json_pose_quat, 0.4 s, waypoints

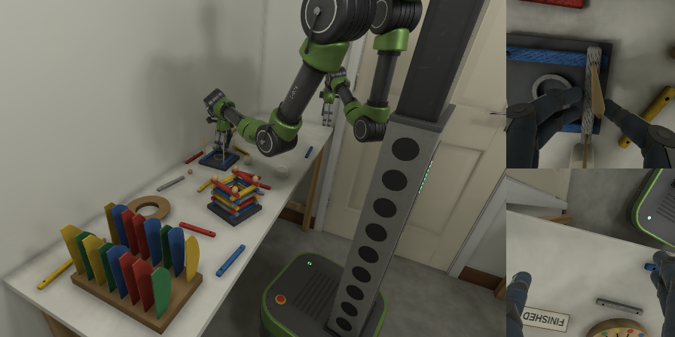R 345 -451 902, 0 0 -100, -54 84 0, 126, tips 0 -75 145, 12 75 147, -12 74 147. L 576 42 830, 0 0 -100, 24 -97 0, 20, tips 0 19 145, 12 -18 146, -12 -18 146. Base. Camera -204 877 1381, 52 -70 -50, -78 -62 5
{"right": {"position": [0.345, -0.451, 0.902], "rotation": [0.001, -0.279, 0.960, 0.000], "gripper": 0.126, "thumb": [0.000, -0.075, 0.145], "index": [0.012, 0.075, 0.147], "middle": [-0.012, 0.074, 0.147]}, "left": {"position": [0.576, 0.042, 0.830], "rotation": [0.001, -0.993, -0.121, 0.000], "gripper": 0.020, "thumb": [0.000, 0.019, 0.145], "index": [0.012, -0.018, 0.146], "middle": [-0.012, -0.018, 0.146]}, "base": [0.000, 0.000, 0.000]}

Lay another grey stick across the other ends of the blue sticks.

{"right": {"index": [0.012, 0.074, 0.147], "middle": [-0.012, 0.073, 0.147]}, "left": {"position": [0.566, 0.098, 0.905], "rotation": [0.002, -0.968, -0.252, -0.001], "gripper": 0.029, "thumb": [0.000, 0.024, 0.145], "index": [0.012, -0.022, 0.146], "middle": [-0.012, -0.022, 0.147]}}
